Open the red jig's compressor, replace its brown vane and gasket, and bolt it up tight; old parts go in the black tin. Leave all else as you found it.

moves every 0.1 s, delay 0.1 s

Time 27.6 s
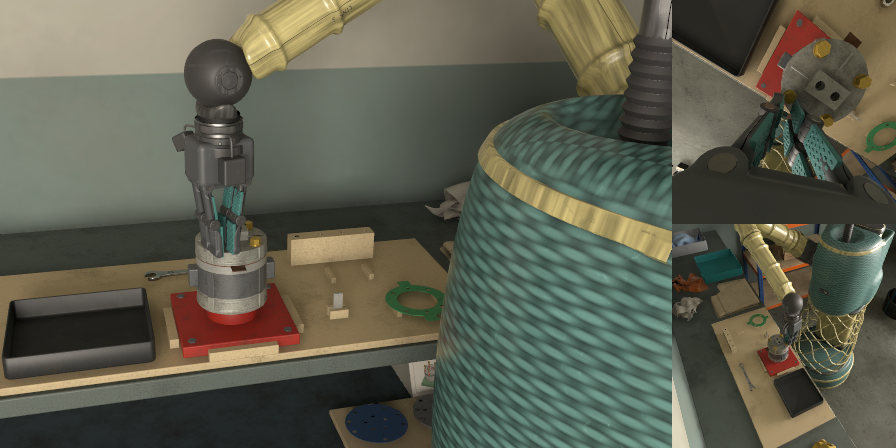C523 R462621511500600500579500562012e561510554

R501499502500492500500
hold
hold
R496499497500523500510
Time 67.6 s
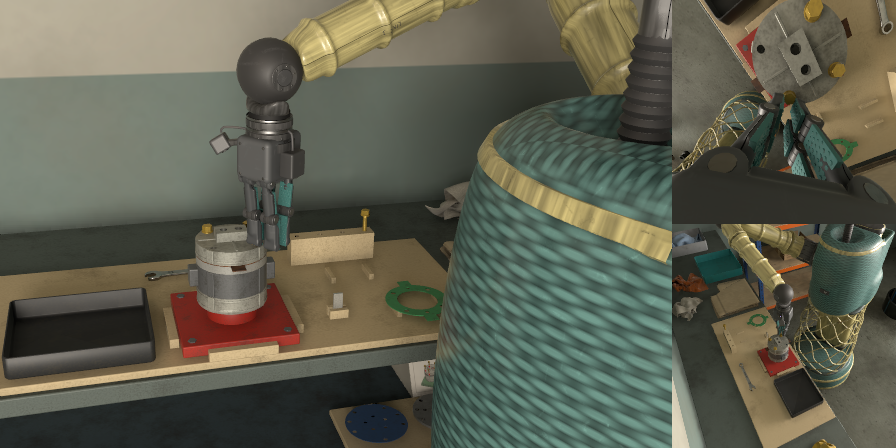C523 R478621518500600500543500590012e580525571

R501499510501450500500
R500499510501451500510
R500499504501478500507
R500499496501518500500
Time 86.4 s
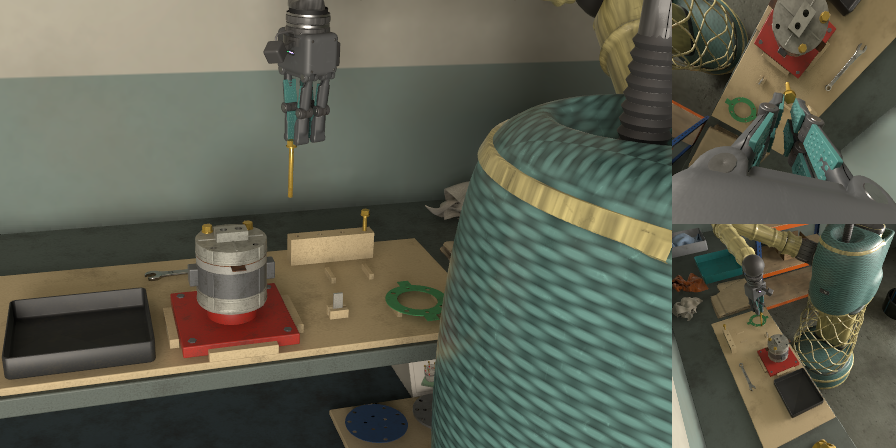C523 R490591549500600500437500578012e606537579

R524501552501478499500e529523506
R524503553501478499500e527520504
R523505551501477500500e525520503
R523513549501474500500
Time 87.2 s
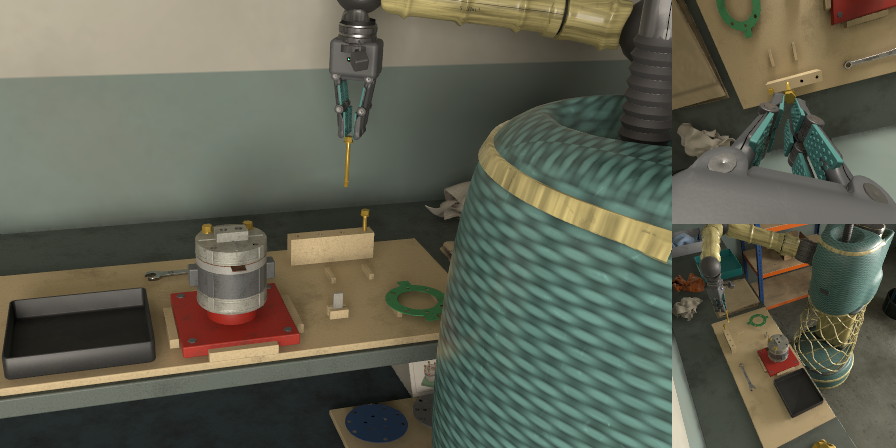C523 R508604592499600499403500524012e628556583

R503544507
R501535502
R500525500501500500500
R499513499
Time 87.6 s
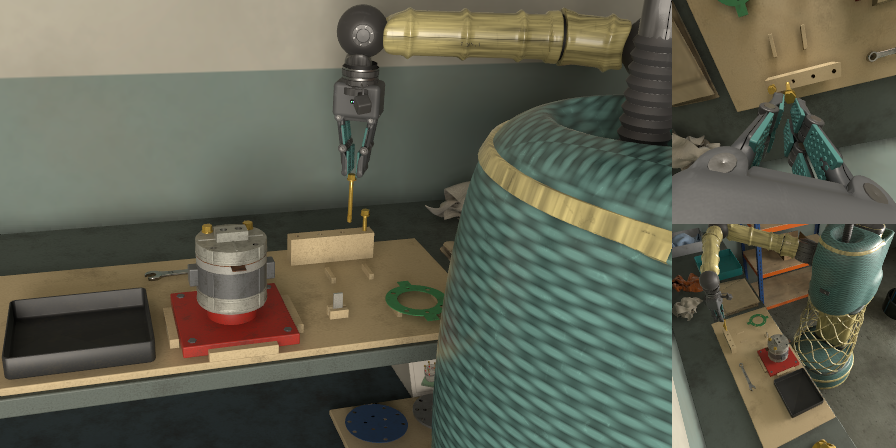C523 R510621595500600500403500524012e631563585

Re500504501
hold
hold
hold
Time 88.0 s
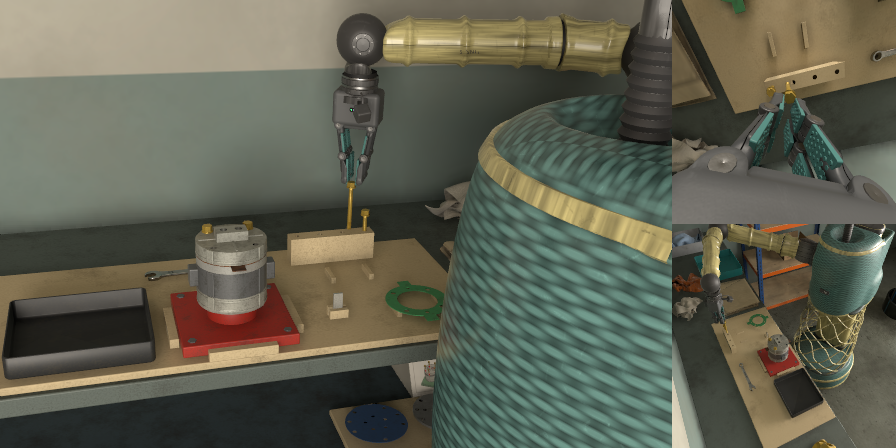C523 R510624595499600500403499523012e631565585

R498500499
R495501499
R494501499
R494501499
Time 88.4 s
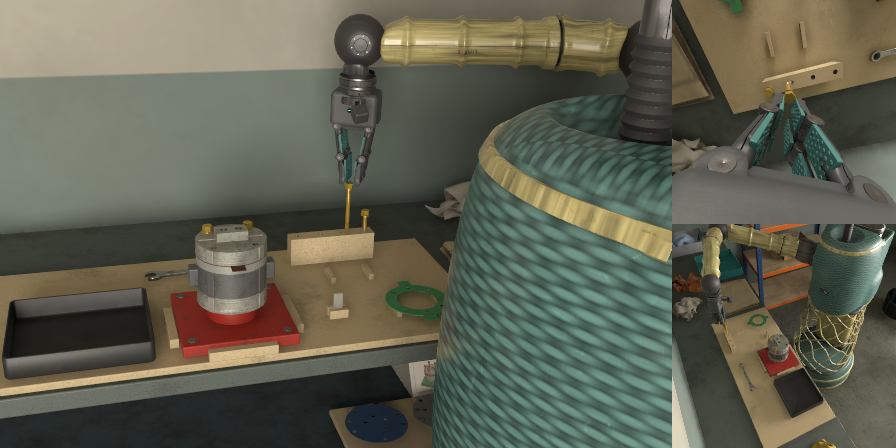C523 R508624595500600500403500523012e630565585

R495502498
R497503499
R499503500
R500504500
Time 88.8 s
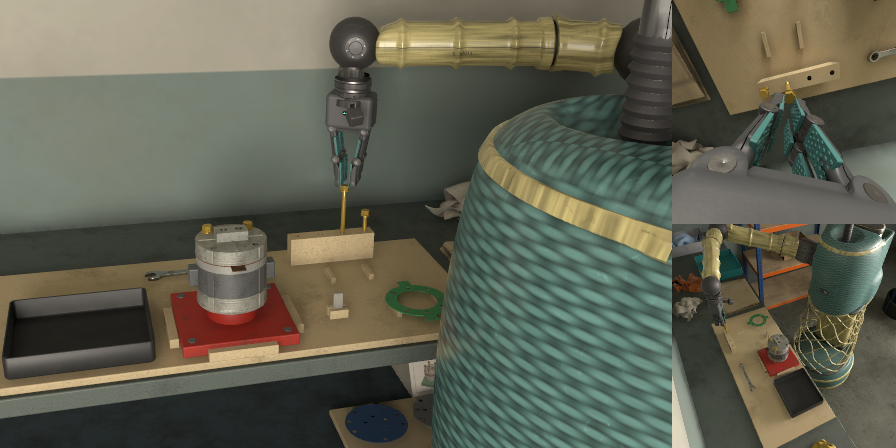C523 R507625595500600500403500523012e628564586

R500504499
hold
hold
R500501499
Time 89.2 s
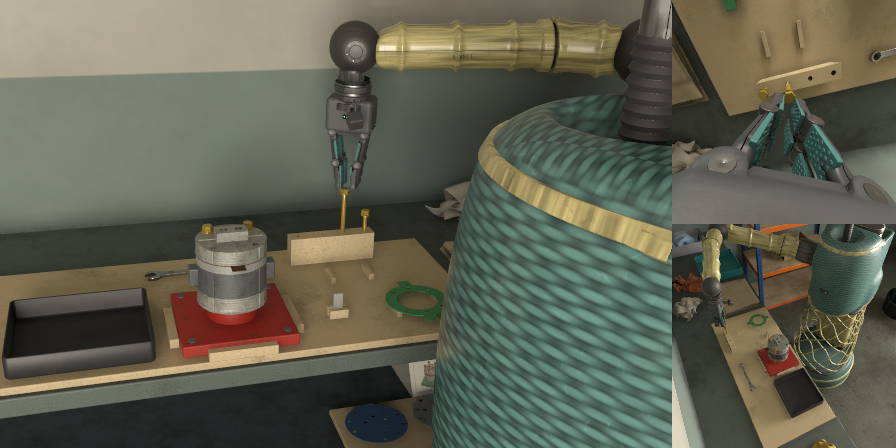C523 R507627595500600500403499523012e628565586

R500507499
R500514499
R500518498
R499518498
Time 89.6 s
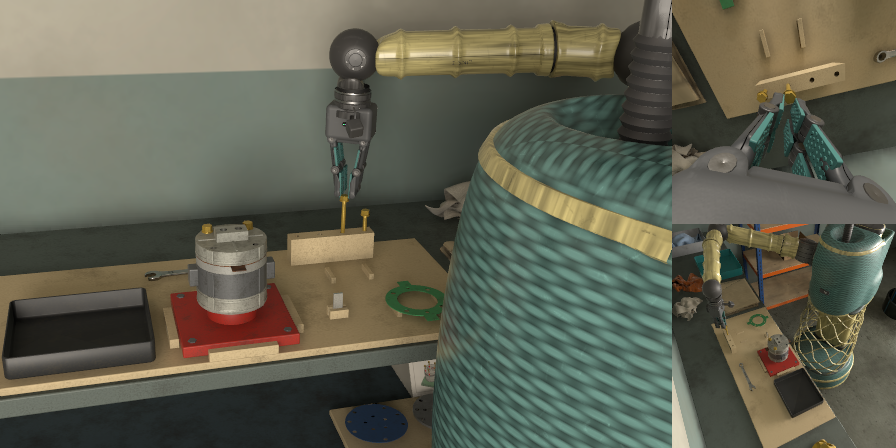C523 R507631595500600500403500523012e628566586

R499516498
R500513499
R500507499
R500502499
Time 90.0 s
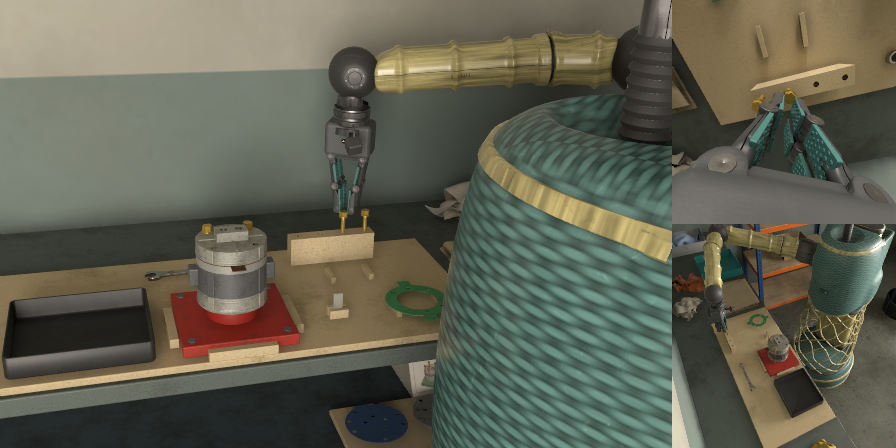C523 R507638594500600500403499523012e628568586

hold
hold
R500501499500500500510
R500501499500500500507
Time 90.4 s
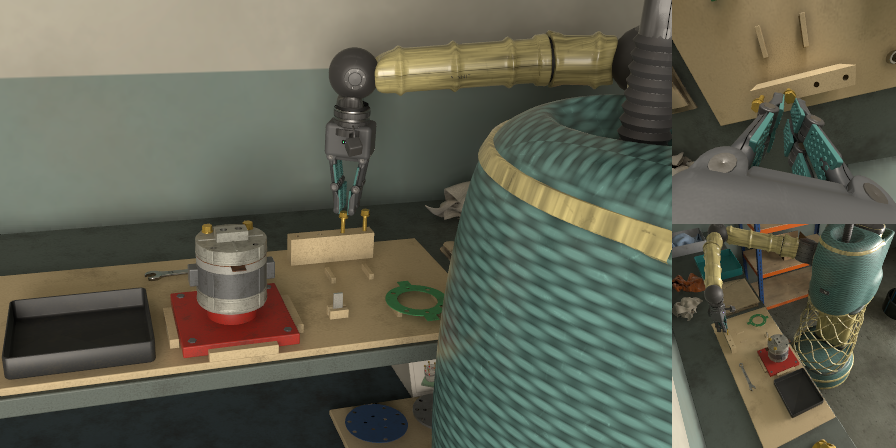C523 R507638594499600500403499523012e628568586

hold
hold
R500496500
R500492500
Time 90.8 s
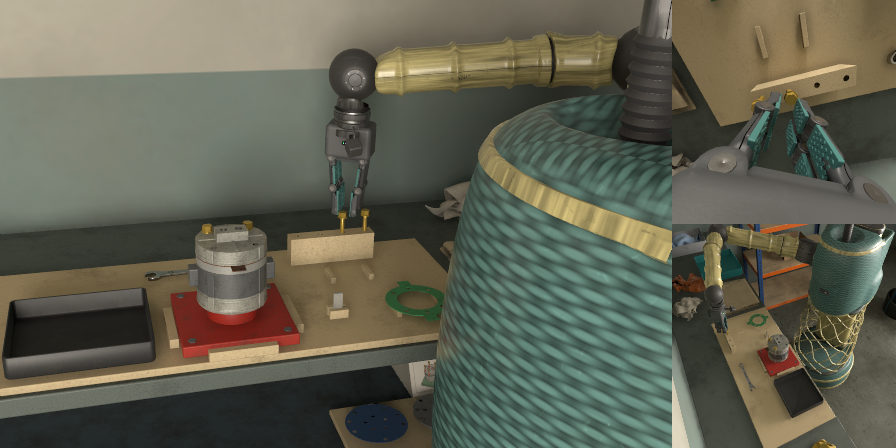C523 R507638594499600500403499523019e628568586

R499483498e499499500
R498472496e499493499
R494463489500501500500e495485498
R487457479500503500500e488480498
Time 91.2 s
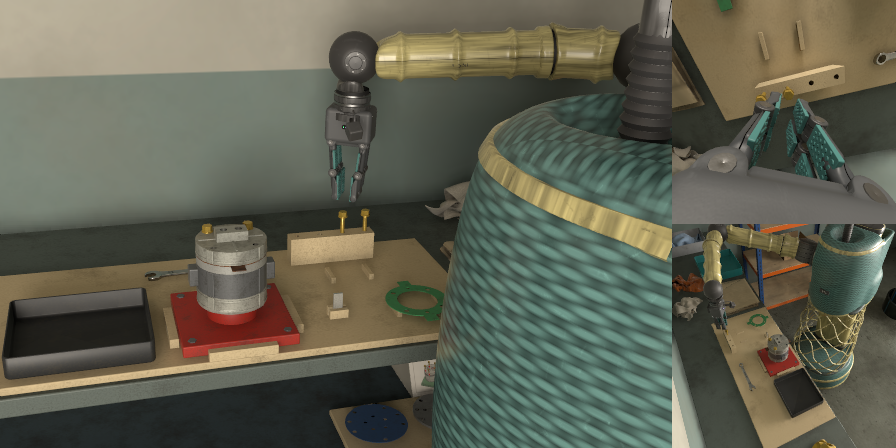C523 R506629593499600500403499524019e628567586

R480461468499512499500e482479499
R474471459499525499500e474479500
R471484453499531500500e469480500
R469492451499530500500e467483500
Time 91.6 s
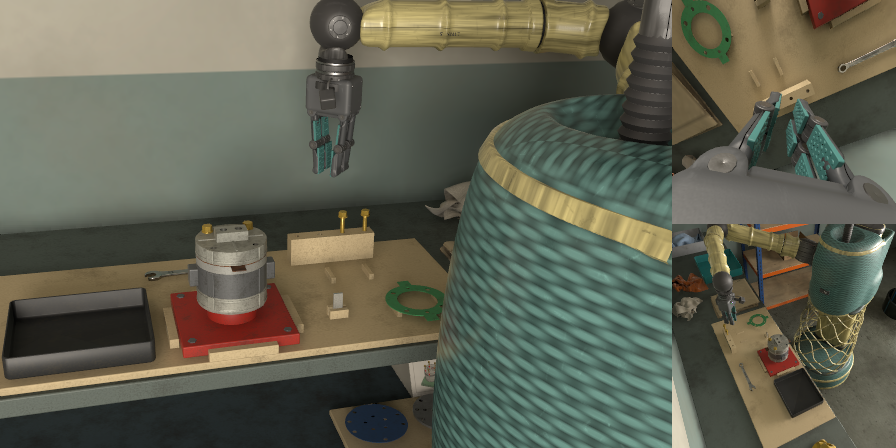C523 R497614578500600500412500548019e620558585

R469497450499529500500
R469499449499527500500
R469499450499526500500
R470500450499526500500
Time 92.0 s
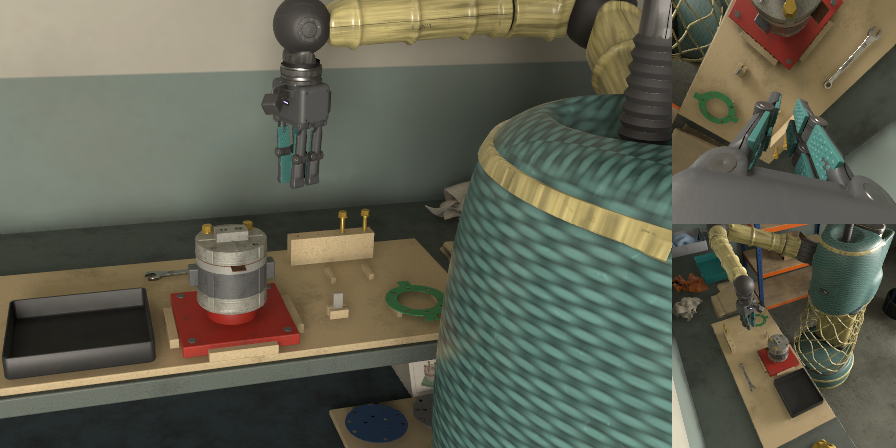C523 R485612555500600500440500580019e605549584

R472503456500523501500
R478506464500519501500e468492495
R486509476499513500500
R494511490
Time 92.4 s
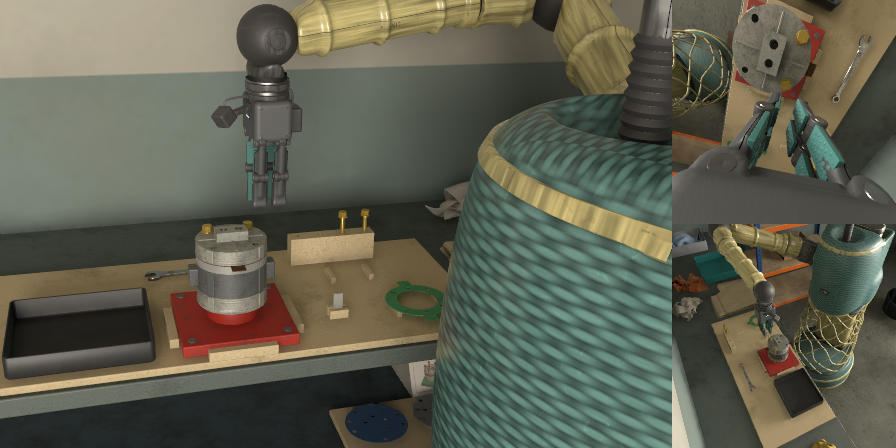C523 R474614537500600501469500595019e588542581

R499508498
R500504500
R500501500
hold
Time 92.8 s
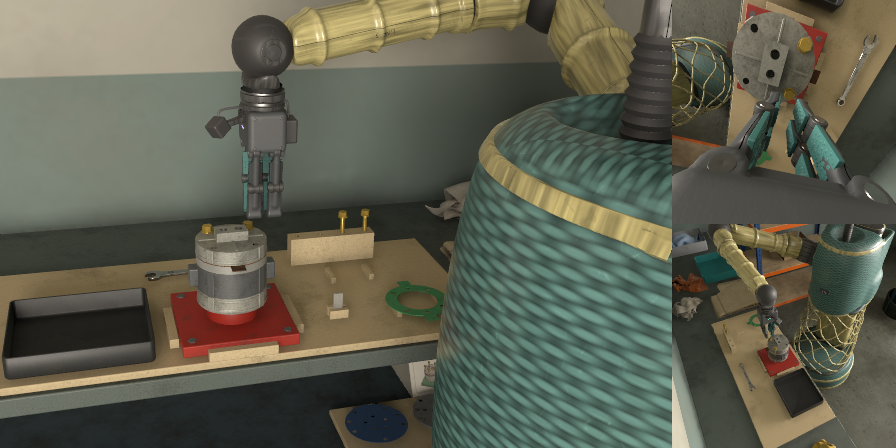C523 R474617536500600500471500596019e585543581

hold
R500502500
R500505501
R500507501
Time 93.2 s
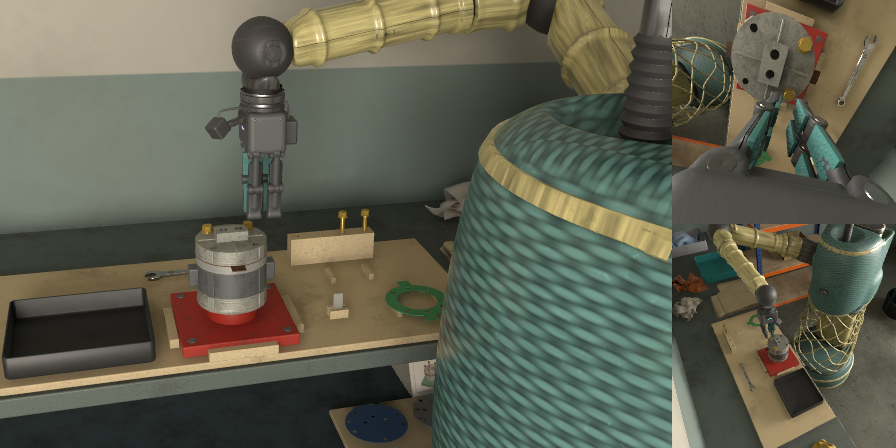C523 R474618536500600500471500596019e585543581

R500506500
R500506500
R500506500
R500505500
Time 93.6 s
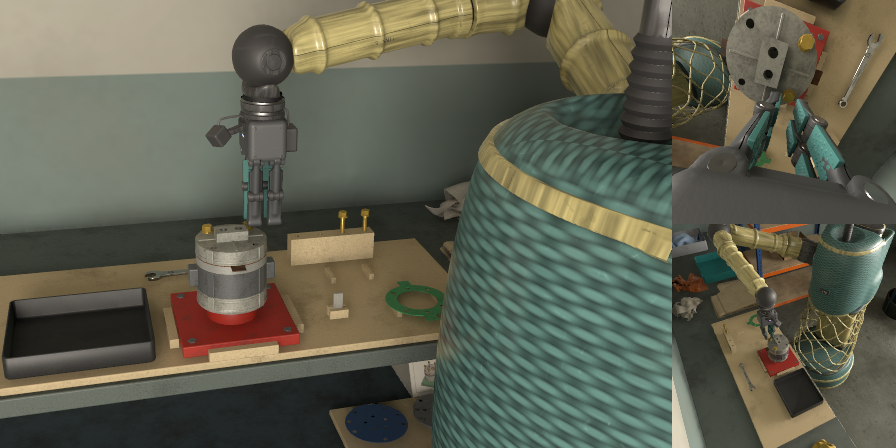C523 R474621536500600500471500596019e585545581

R500503500500500500488
hold
hold
hold
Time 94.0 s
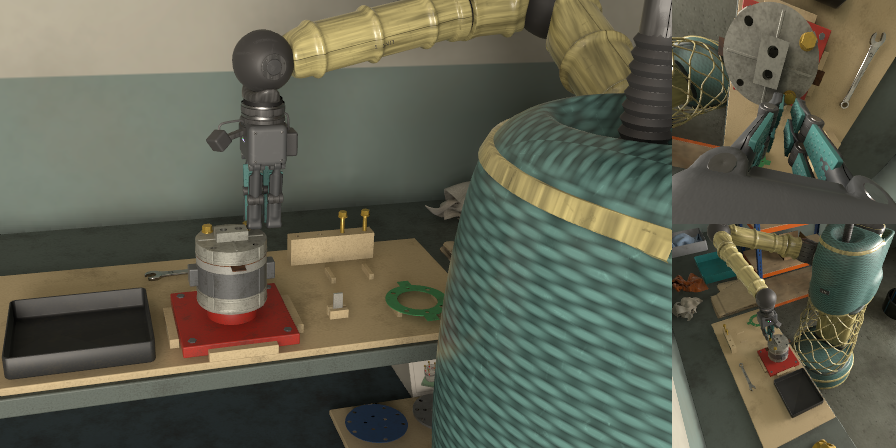C523 R474622536500600500471500596012e585545582

R499499500500499500500
R499499502500489500500
R498500504500478501500
R497500504500473501500
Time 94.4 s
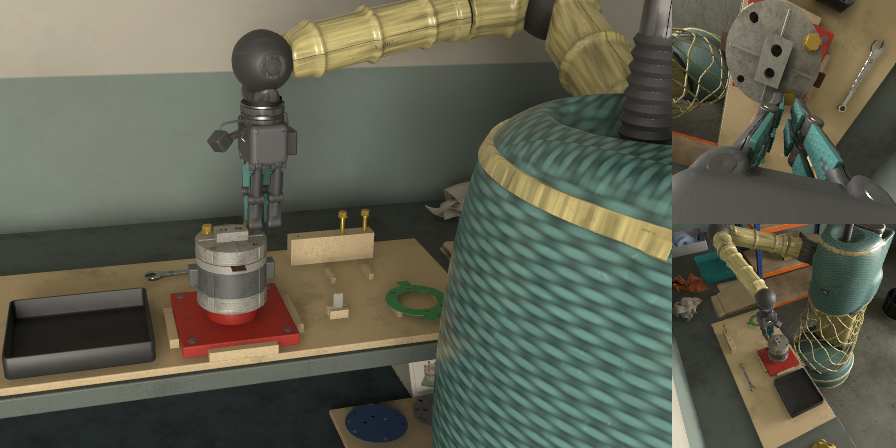C523 R474622537500600499460501592012e585546582

R497499504501474500500
R498499502501484500500
hold
hold
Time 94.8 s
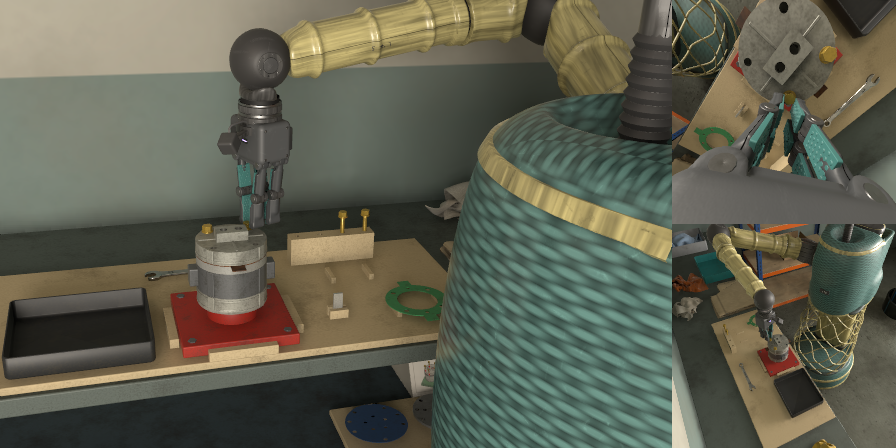C523 R473622538500600499435501576012e585548583

R497499502500479500500e498507502
R493499505500458500500
R492499504500451501500
R491499503501451501500e493513503
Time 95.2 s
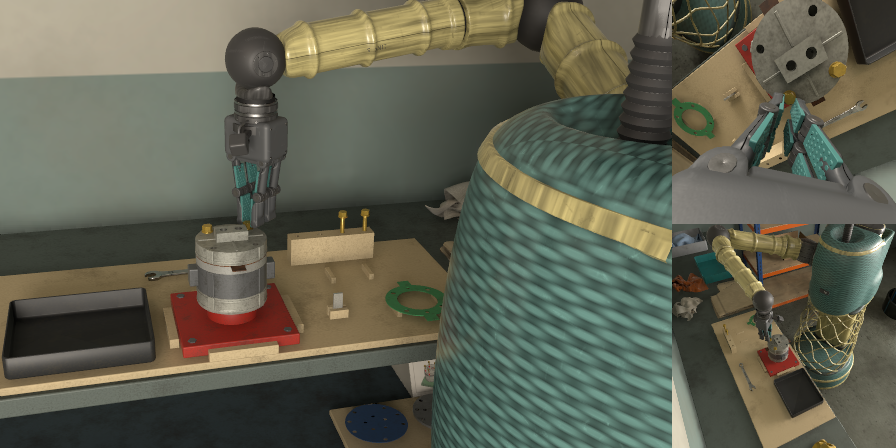C523 R471622540501600499410501544012e583551583

R491499501501451501500e493513503
R490499499500450501500e491511502
R491499497500450501500e490510501
R492499495500449501500e491510501
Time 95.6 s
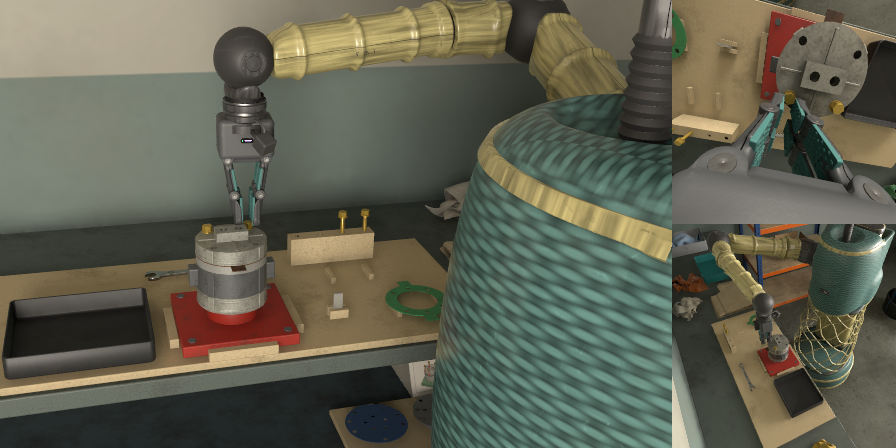C523 R467622540501600500405501469012e580556584

R495499496500465501510e495507501
R502499500500505500507e501500500
R507500503500538500500e508494500
R509500503499550501500e511491499
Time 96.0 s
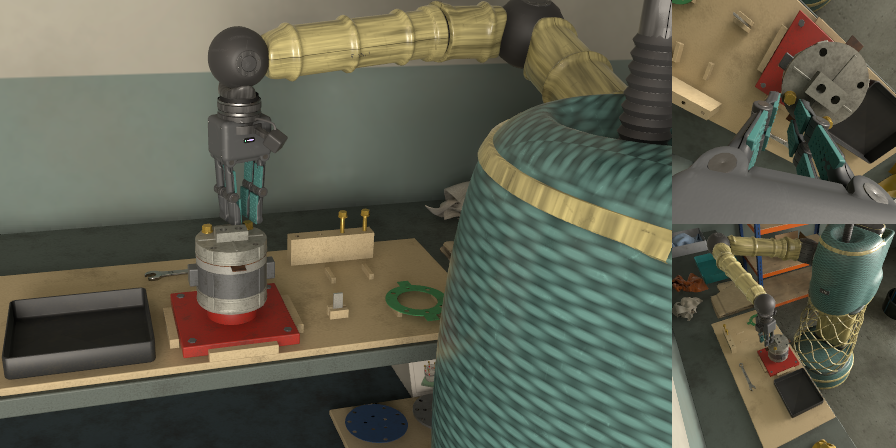C523 R466622539501600500413501450020e577558584

R509500501499552501500e512490499
R509500499499551500500e509490498
R509500498500550500500e508490498
R508499497500549500500
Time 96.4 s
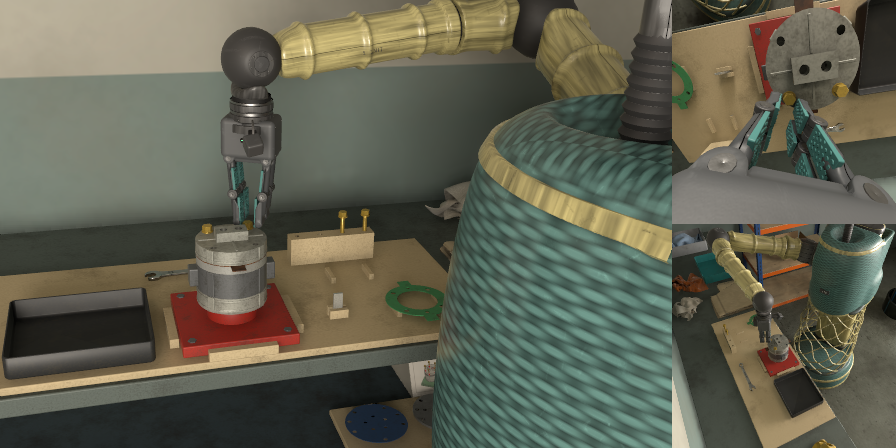C523 R470622540500600500403500526019e582554584

R508499494499549500500
R507500493499549500500
R505500492499549500500
R503499492500542500488e500490496
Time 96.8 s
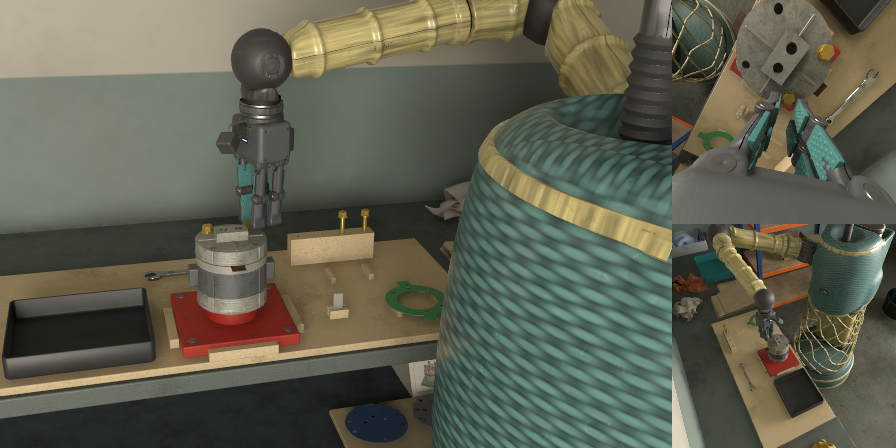C523 R473622538500600499447500585019e585548583

R500499498500507500500
R497500505500470500500
R495500508500454500500
R494500507501452500500
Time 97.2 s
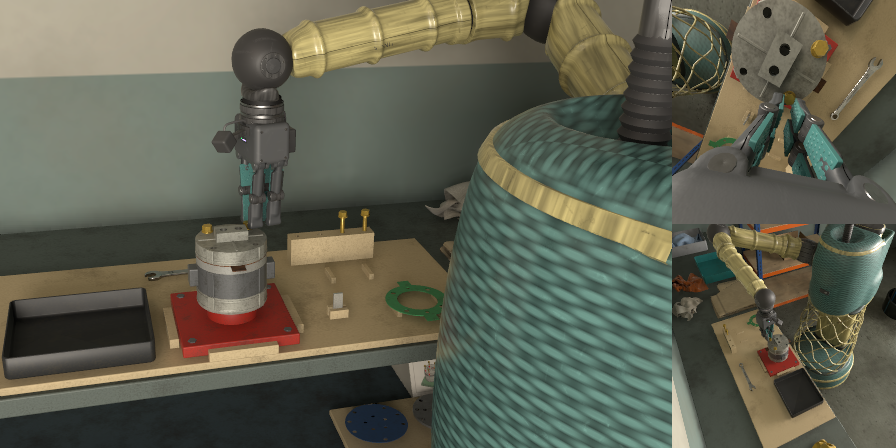C523 R473622538500600499442500582012e585547582

R493500506501451500500e495513504
R492500504501451500500e493514504
R491500503501451500500e492512503
R491500501501451500500e491511502
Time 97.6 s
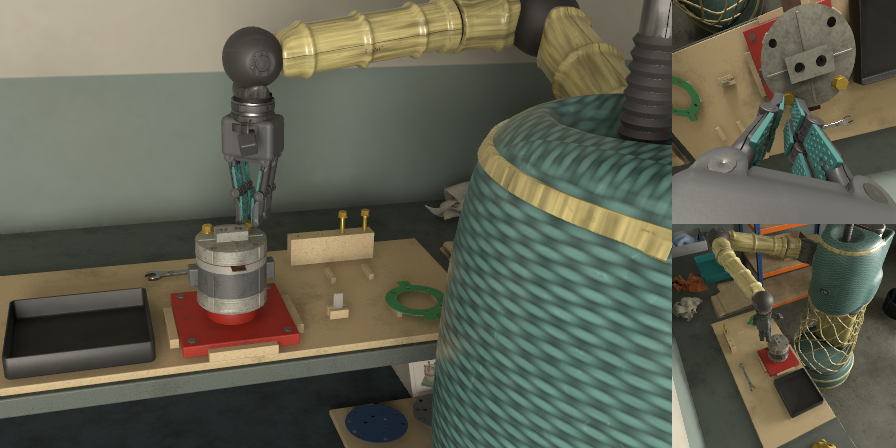C523 R469622540501600499402501520012e582553584

R491500499501450501500e491510501
R491500497501449501500e491510501
R492500496501449500500e490510501
R494500496500462500510
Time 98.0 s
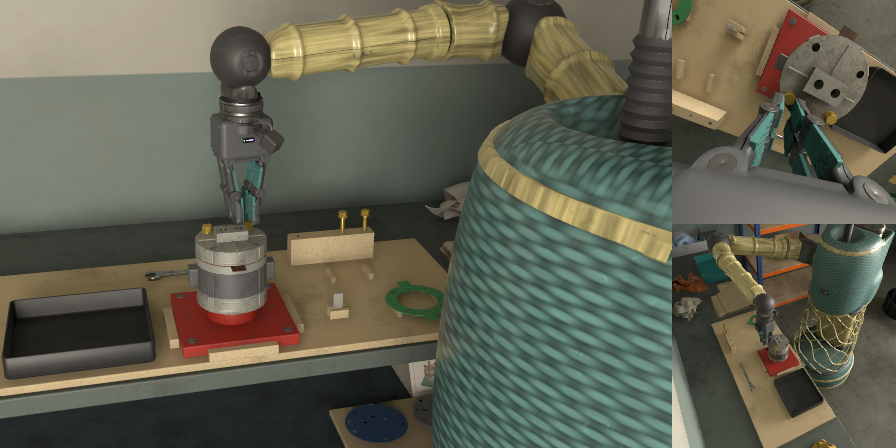C523 R465622539501600500415501447012e578557584

R500500500500501500507
R506500504500536501500
R509499504500549501500
R510500502499551500500
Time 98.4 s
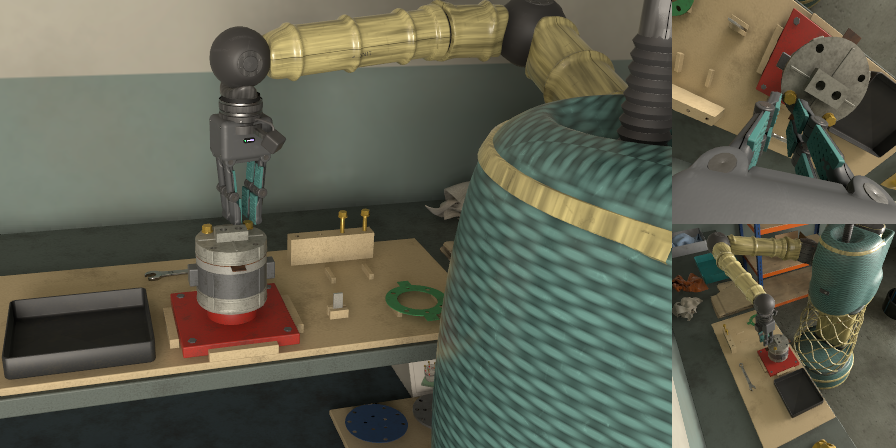C523 R466622540500600500409500459019e578557584

R509500500499551500500e510492499
R509499498500549500500e508493499
R509499497500549500500
R508500495499549500500
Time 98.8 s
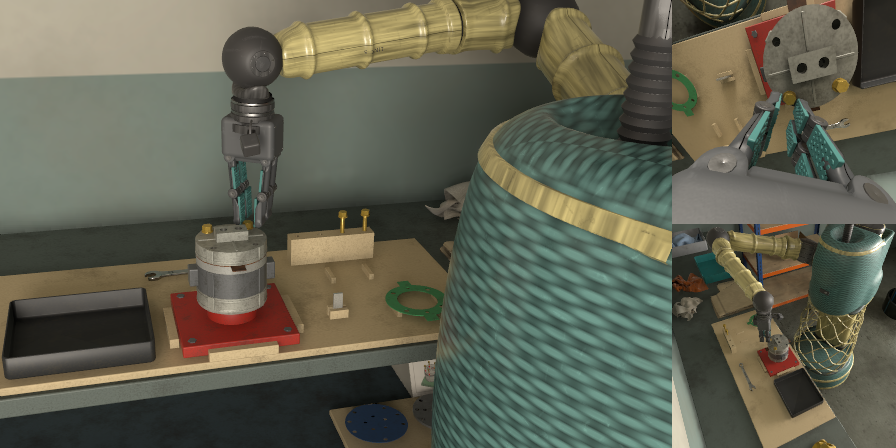C523 R470622540500600500406500533019e582553584

R507500493499549500500
R505499493500549500500
R504499492500549500500e502488496
R502499494500530500488
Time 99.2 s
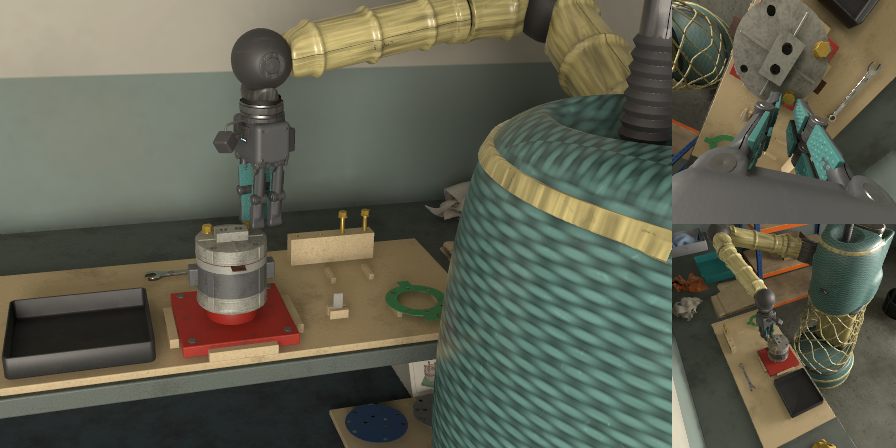C523 R473622537500600500454500589019e585547582

R499500502500490500500
R496500507500461500500
R495500508500452500500
R493500507500450500500e496515505
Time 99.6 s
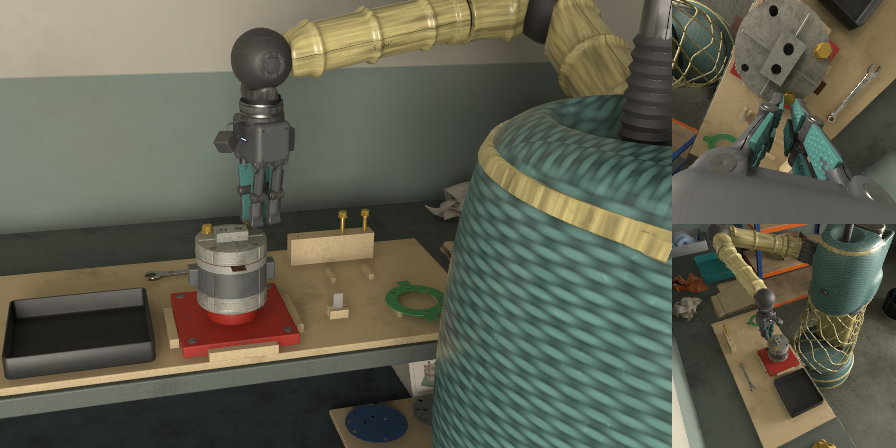C523 R473622538500600499437500577012e585548582

R492500505501450500500e493515504
R491500503501451500500e492513503
R491500502501451500500
R490500500501449501500
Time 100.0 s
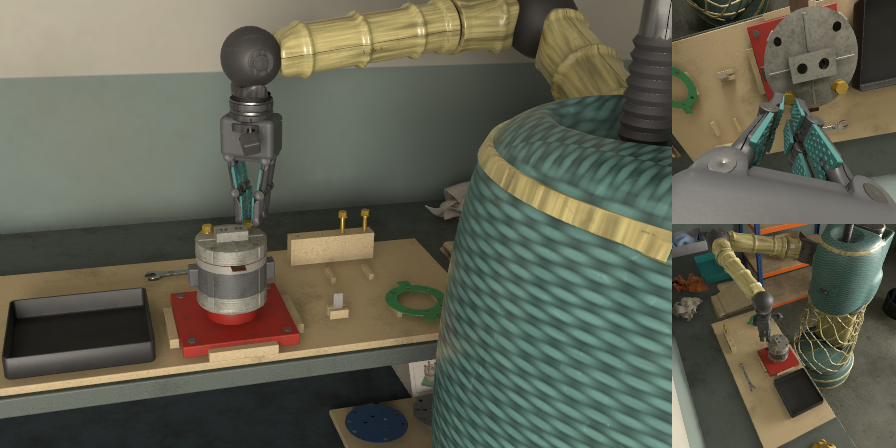C523 R469622540501600499401501512012e582554584

R491500498501448501500
R491500496501449501500e491511502
R493500495500454500500e492511502
R496500497500473500500
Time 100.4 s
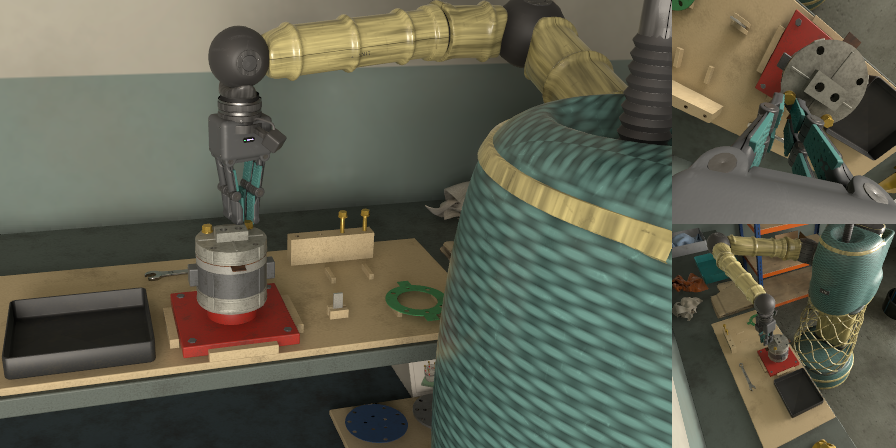C523 R465622539501600500421501439012e578558584

R499500499500491500500
hold
hold
R504500503500522501510
